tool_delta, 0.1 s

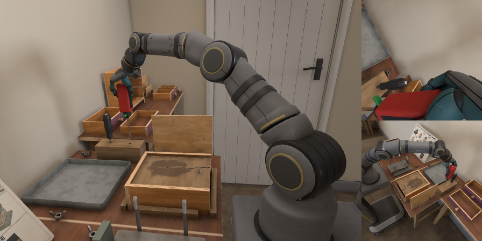R -222 202 814, 4 93 36, -99 -1 15, 36, tips 12 12 105, 18 61 105, 4 61 105. Base. Camera 479, -2 36 93, 100 4 0

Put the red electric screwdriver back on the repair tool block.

R498505504500499500485t501524495i499485496m500491497 B500500500
